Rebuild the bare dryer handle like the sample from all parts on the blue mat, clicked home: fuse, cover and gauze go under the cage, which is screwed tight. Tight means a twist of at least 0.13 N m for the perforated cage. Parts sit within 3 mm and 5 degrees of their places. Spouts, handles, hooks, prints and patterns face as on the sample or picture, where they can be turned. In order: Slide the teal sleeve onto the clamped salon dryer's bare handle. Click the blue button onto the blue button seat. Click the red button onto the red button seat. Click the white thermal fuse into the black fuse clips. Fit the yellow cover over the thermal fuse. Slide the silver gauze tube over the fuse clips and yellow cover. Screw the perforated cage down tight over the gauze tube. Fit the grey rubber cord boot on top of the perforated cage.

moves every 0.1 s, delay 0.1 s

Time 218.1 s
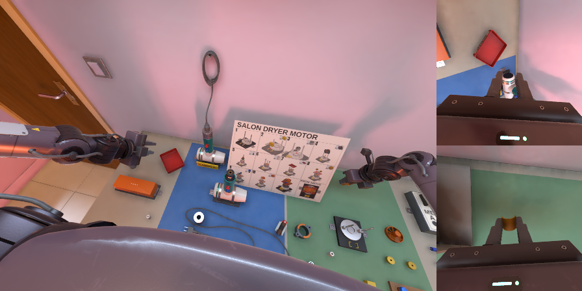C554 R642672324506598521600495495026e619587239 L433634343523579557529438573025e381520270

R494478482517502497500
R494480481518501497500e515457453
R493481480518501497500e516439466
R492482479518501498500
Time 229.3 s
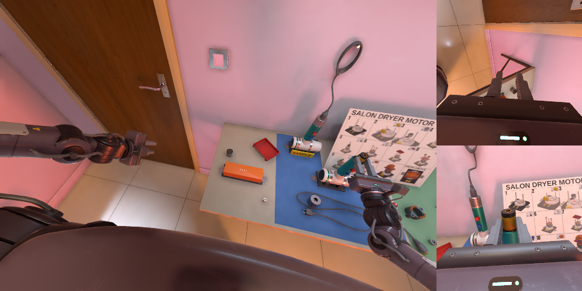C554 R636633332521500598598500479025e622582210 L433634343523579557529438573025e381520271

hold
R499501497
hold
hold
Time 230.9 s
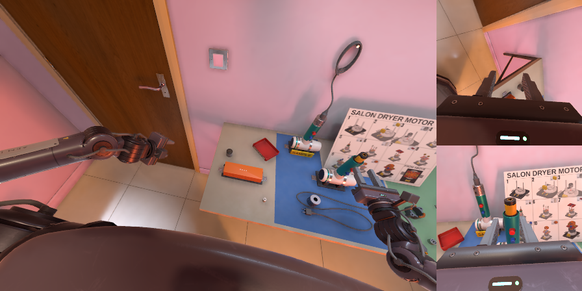C554 R632635320518518597598499482039e627566208 L450640347520580557552442563050e374557266

R479500487482497502500 L543512505503513512500
R478499489482496503500 L544511505503514512500
R477499489482496503500 L544511505502514512500
R476498489482497502500e495459511 L543511505502513511500
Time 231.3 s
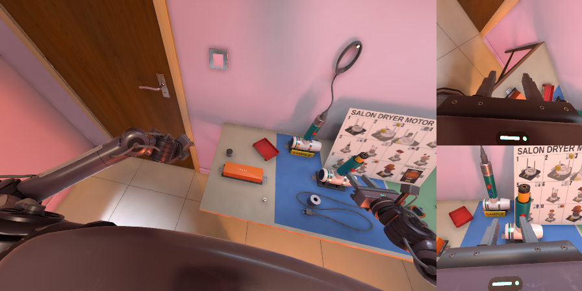C554 R623635315512544589599498487039e630543215 L468645350516581556574452548050e386587272

R476497490483496502500e493464509 L542512505503513511500
R476497490483496503500 L540513505503513512500
R475498490482496503500 L540513506502513512500
R477497490484496502500 L540515508501513511500
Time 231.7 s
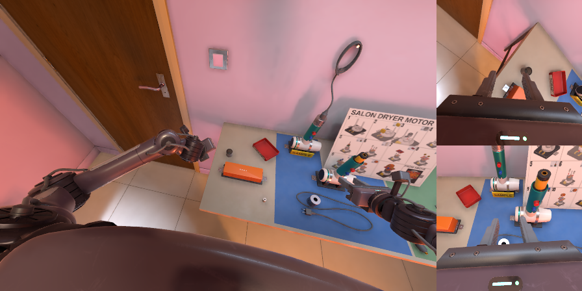C554 R612634310506566575600499493039e627526220 L487651353513582556589466530050e402599282

R482497490487497502500 L538517510501513511500
R488498492490498502500 L536520511502514511500
R494499496 L533523513502514511500
L528526515501513511500
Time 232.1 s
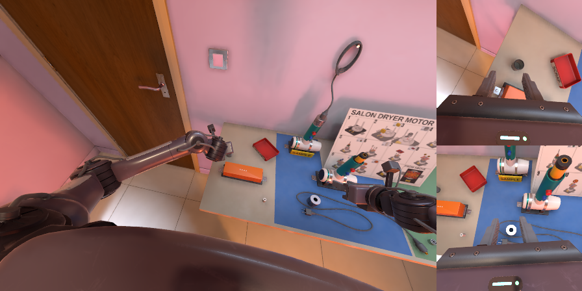C554 R606634307502579562600500497039e624518221 L504660358509583555598483509050e418601293

L521529518501513511500
L513529518501512509500
L506524515501508506500
L500516510500504503500
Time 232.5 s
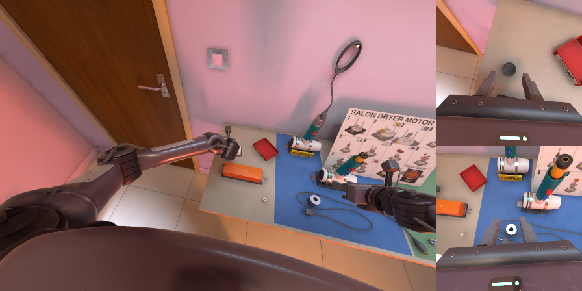C554 R606634307501579562600501497039e623518221 L513672366506584555600499491050e432598302

L498506504
hold
hold
hold
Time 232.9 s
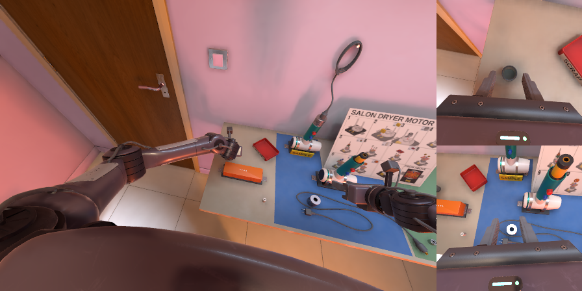C554 R606634307501579562600501497039e624518221 L513675368506584554599500489050e435597303

hold
hold
L498500499
hold
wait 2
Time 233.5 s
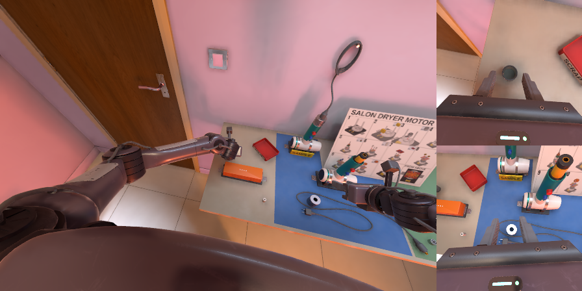C554 R606634307501579562600501497039e624518221 L513675368506584554599500489050e435597303

L500507504
L501514508
L502515509
L501513509
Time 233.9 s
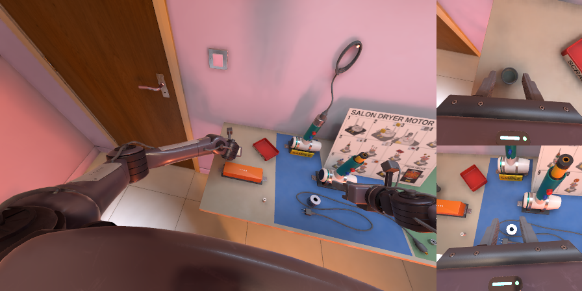C554 R606634307501579562600501497039e624518222 L513680371506584554599500489050e437597303

L500512508
R498499498 L499511506
L500506503
hold
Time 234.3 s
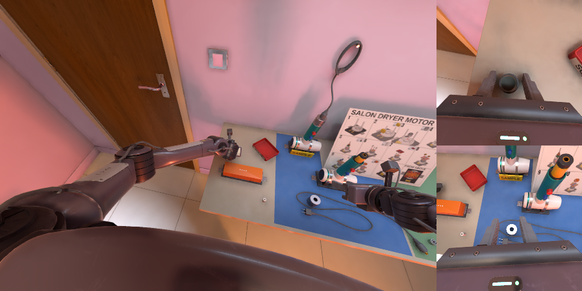C554 R605634307501579562600501497039e624518221 L514685374506584554599500489050e442598303

hold
L498499499500501499481
L498499499
L499499499500500500500
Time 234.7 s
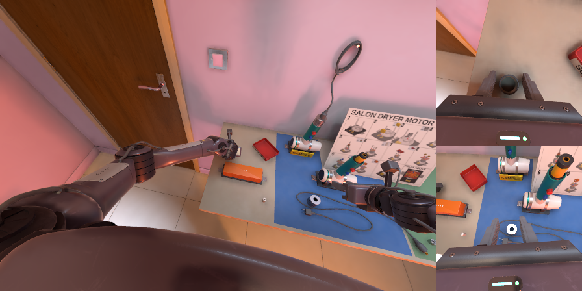C554 R606634307501579562600501497039e623518221 L513685374507584554599500488050e442598304

hold
L499499499
hold
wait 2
L499489499
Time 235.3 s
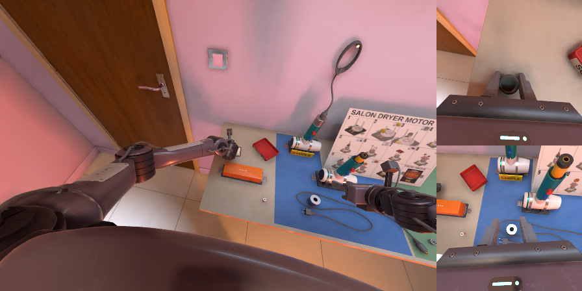C554 R606634307501579562600501497039e623518221 L514685374506584554599500488033e442598304

L498477499
L496465500
L492458499500501500500
L485454499500502500500
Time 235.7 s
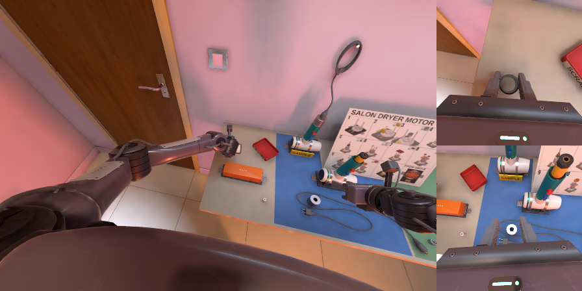C554 R605634307501579562600501497039e623518221 L513676374507584554599500488033e438596304

L478453499
L472455500500501500500
L469458500500502500500
L466461500
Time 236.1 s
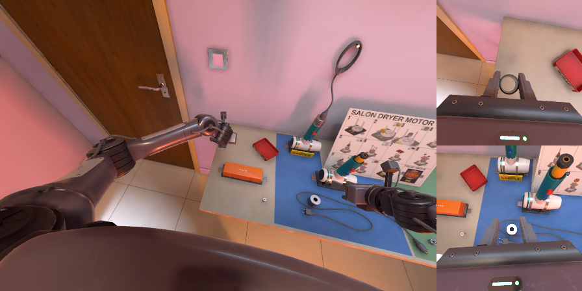C554 R606634307501579562600501497039e624518221 L505656374508584554599500486033e426592305

L463463500500501500500
L461465500500501500500
L461466499500502500500
L460466499
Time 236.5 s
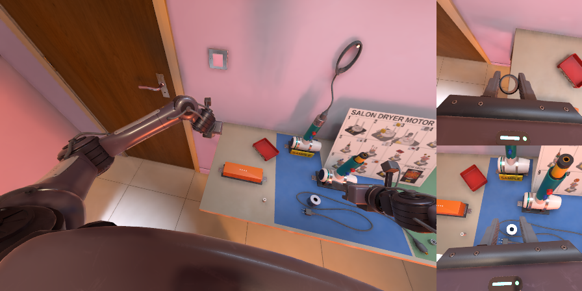C554 R606634307501579562600501497039e624518221 L489640374509583555599500484033e414587302

L460466500499501500500
L460466500499501500500
L460466500500502500500e473473492
L462466500e471464492
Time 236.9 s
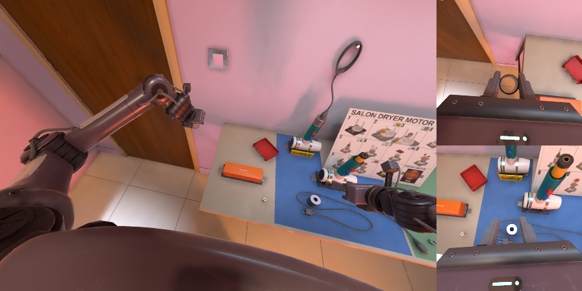C554 R606634307501579562600501497039e624518221 L473625374511583554598499481033e402580299

L465467499500501500500e476463492
L473474499e483475492
L482481499e491484495
L491490499
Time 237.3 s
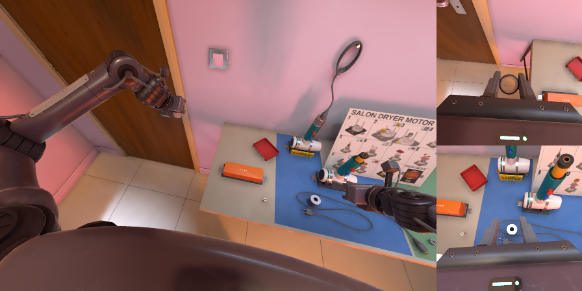C554 R606634307502579562600500497039e624518222 L458611374512583554598500479033e391566294

hold
hold
hold
L499499499500501500500
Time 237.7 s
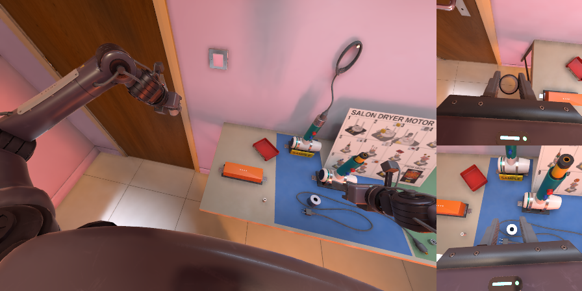C554 R606634307502579562600500497039e624518221 L456609374512583554598500479033e389564293

B500497500
B500493500
B500487500
B500482500
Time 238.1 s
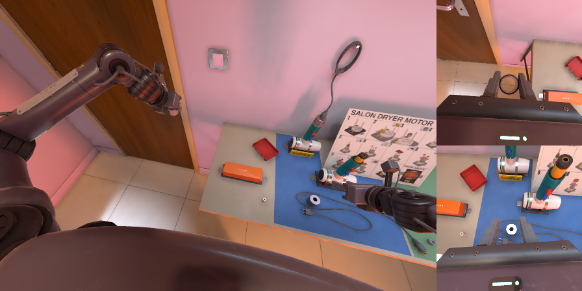C554 R606634307502579562600500497039e625518221 L456609374512583554598499478033e390564293

R503500498500500500500 B500477500
B500472500
B500467500
B500463500
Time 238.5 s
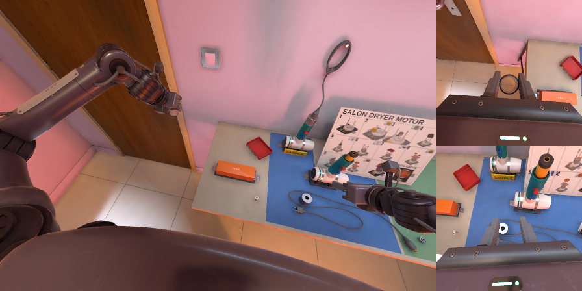C554 R606634307502579562600500497039e625518221 L456609374512583554598500478033e390564293

B500459500
B500456500
B500452500
B500448500
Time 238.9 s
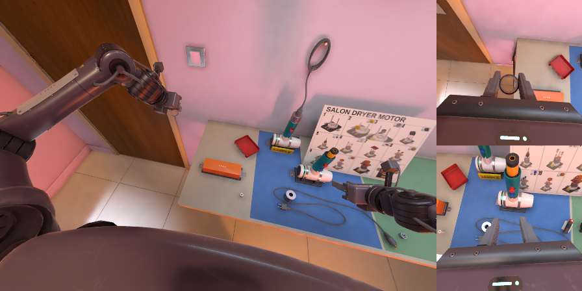C554 R606633307502579562600500497039e624518221 L456609374512583554598500478033e390564293

B500445500
B500443500
B500440500
R500500499 B500437500
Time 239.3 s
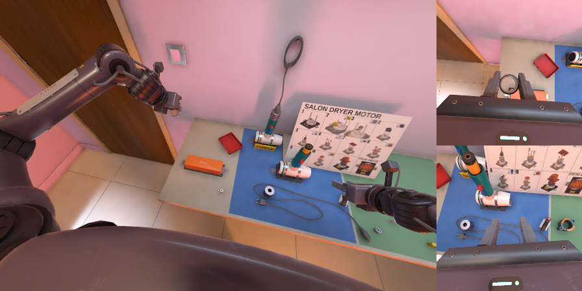C554 R606634307502579562600500497039e624518221 L456609374512583554598500478033e389564293

B500437500
B500436500
B500434500
B500434501
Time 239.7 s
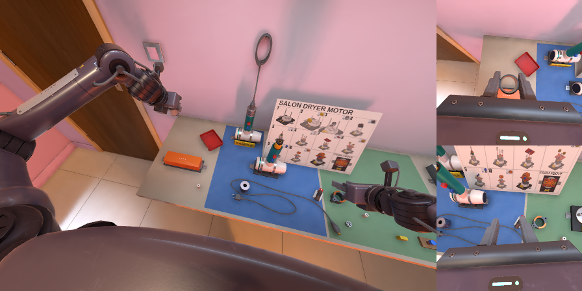C554 R606634307502579562600500497039e624518222 L456609374512583554598500478033e389564293

B500435500
B500435500
B500436500
B500437500
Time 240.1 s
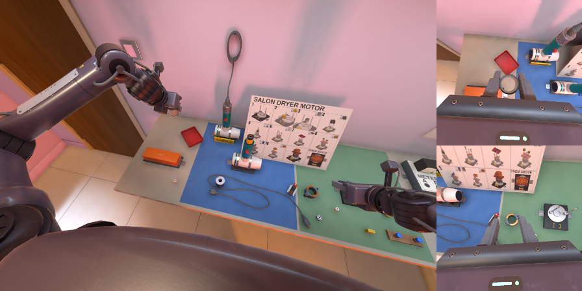C554 R606634307502579562600500497039e624518222 L456609374512583554598500478033e389564293

B500439500
B500441500
B499444500
B499446500
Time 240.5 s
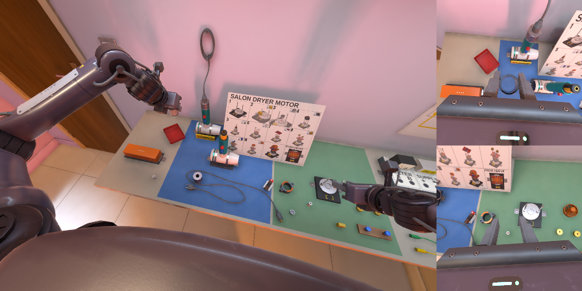C554 R606634307502579562600500497039e624518222 L456609374512583554598500478033e389564293

B500449500
B501453500
B500457500
B500461500
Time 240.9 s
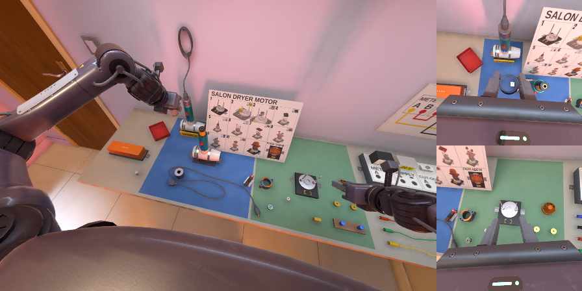C554 R606634307502579562600500497039e624518222 L456609374512583554598500478033e388564294

B500465500
B500469501
B500474501
B500479500
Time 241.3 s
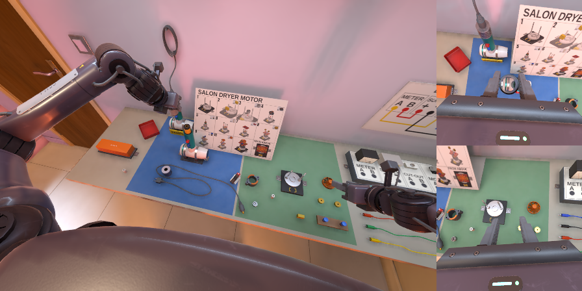C554 R606634307502579562600500497039e624518222 L455609374512583554598500478033e388564293

B500484499
B500490500
B500495500
hold
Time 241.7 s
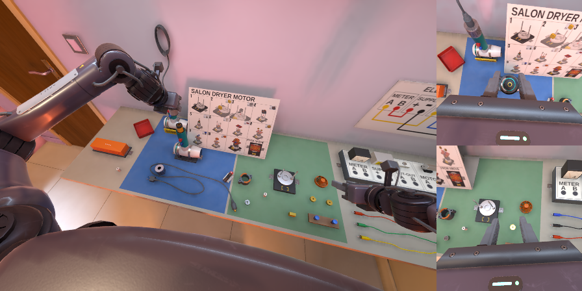C554 R605634307502579562600500497039e623518222 L455609374512583554598500478033e388564293

hold
hold
hold
hold
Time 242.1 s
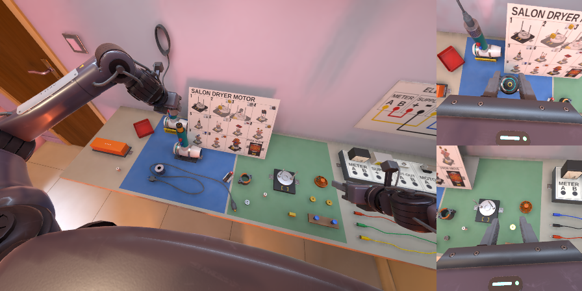C554 R606634307502579562600500497039e624518222 L456609374512583554598500478033e389564293

L502507498
L502515498
L503524498
L503529498
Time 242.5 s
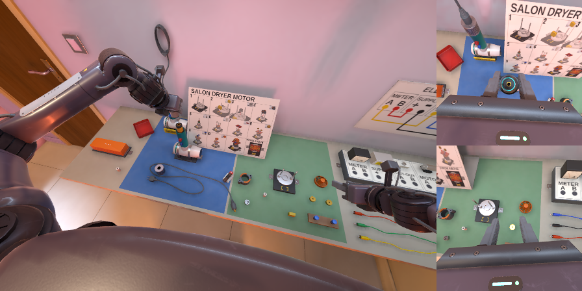C554 R606634307502579562600500497039e624518222 L456613374512584554598500478033e389565293

L502526498
L500517498
L500508498
hold
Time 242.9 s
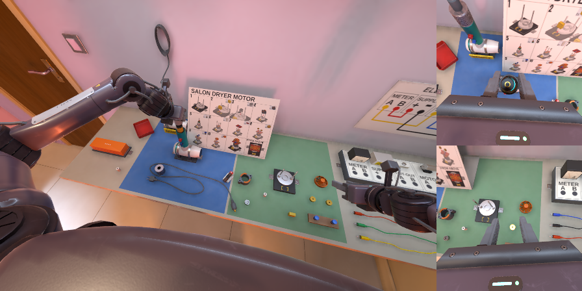C554 R606634307502579562600500497039e624518221 L457623374512584554598500478033e389568291

hold
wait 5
L499499499
L498501500500500501500
L498505500
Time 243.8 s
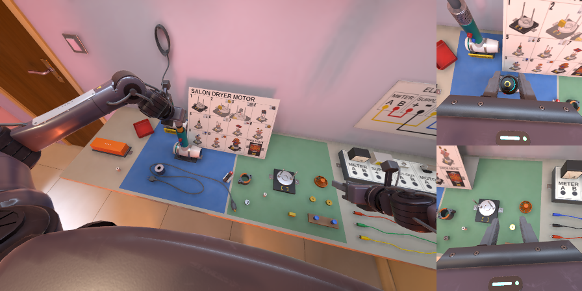C554 R606634307502579562600500497039e624518222 L458624373512583554598500478033e389568291

L499507499
L499505498
hold
L500499499
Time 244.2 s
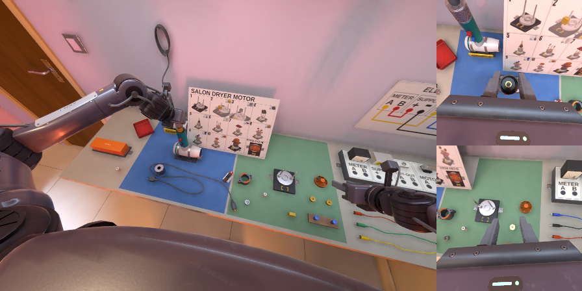C554 R606634307502579562600500497039e624518221 L457627374511584554598501478033e389569291

hold
L500500499
L499507499
L499514499
L499518498499500500497
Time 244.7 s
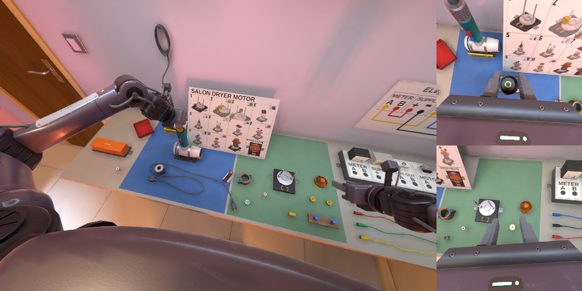C554 R606634307502579562600500497039e624518222 L457628374511584554598500478033e389569291

L499518499
L499510499
hold
hold
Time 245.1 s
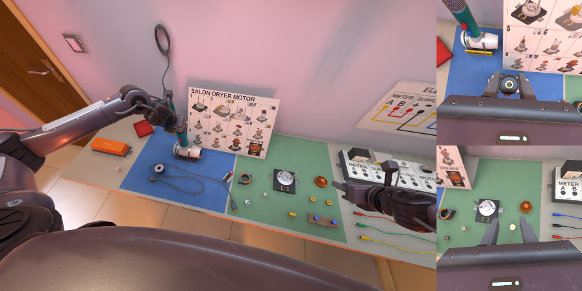C554 R606634307502579562600500497039e624518222 L457634374511584553598500478033e389571291

hold
hold
L500500499500500500516
hold
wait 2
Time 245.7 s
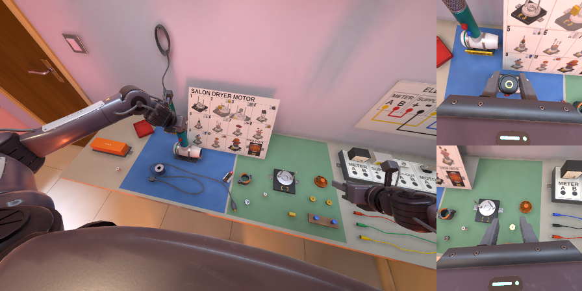C554 R606634307502579562600500497039e624518222 L457634374511584553598500478043e389571291

hold
hold
L498498493
L496496484
L494494477499498498500
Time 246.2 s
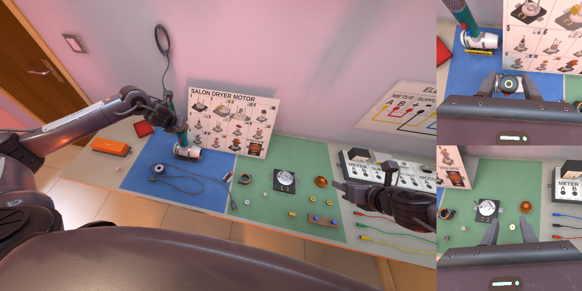C554 R606634307502579562600500497039e624518221 L457634373511584553598500479049e389571290

L494493473497493496500
L496494471495489495500
L499495471493487494500
L504494473492485493510
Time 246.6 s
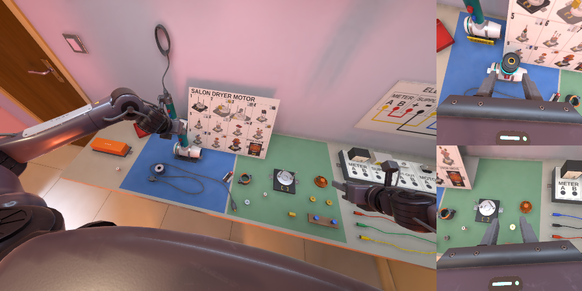C554 R606634307502579562600500497039e624518222 L455632362511585551599495488049e385568286

L508494473493485493500
L510495473493485494500e505499509
L510495473493485494500e507497511
L509497473493485494500e506496510
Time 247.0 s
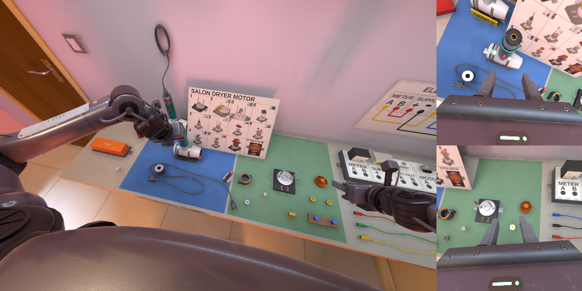C554 R606634307502579562600500497039e624518222 L458630350509590544598484512055e385567287

L507502473493485495500e505496509
L501507476493484495500e503495505
L491514483493484495500e496492497
L483519490493484495500
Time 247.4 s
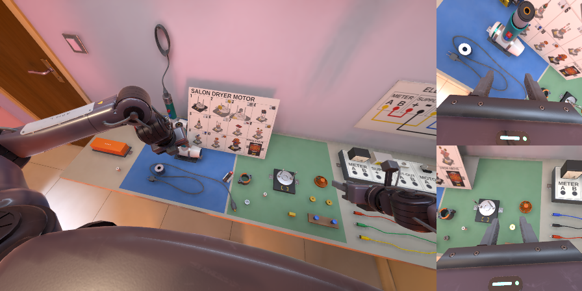C554 R606634307502579562600500497039e624518222 L461630339508593536591479536059e387565290

L480519496494484496500
L479519500494484496500
L479518502494484496500
L479518503494484497500
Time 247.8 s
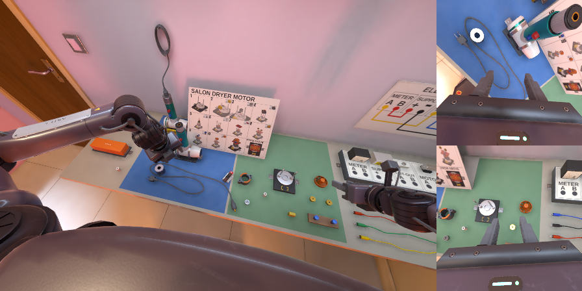C554 R606634307502579562600500497039e624518222 L453639337506596529578478559059e383564286

L479518504494484497500
L479518504494484497500
L480517504494484498500
L480517504494484498500
